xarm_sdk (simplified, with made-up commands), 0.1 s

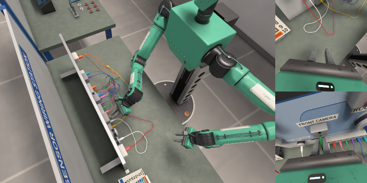R 671 115 219, 72 -1 -70, -3 -100 -1, 12. L 396 415 184, 37 -45 -81, -78 -63 0, 28. Base. Camera 754 497 1216, -26 -40 -88, -87 49 3
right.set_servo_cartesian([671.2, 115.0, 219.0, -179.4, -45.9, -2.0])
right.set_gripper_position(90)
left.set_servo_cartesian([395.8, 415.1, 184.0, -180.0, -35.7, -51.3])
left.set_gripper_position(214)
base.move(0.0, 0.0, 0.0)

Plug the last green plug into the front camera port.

right.set_servo_cartesian([676.3, 115.8, 218.8, -179.3, -46.1, -2.0])
right.set_gripper_position(0)
left.set_servo_cartesian([396.2, 415.4, 183.7, -180.0, -35.7, -51.3])
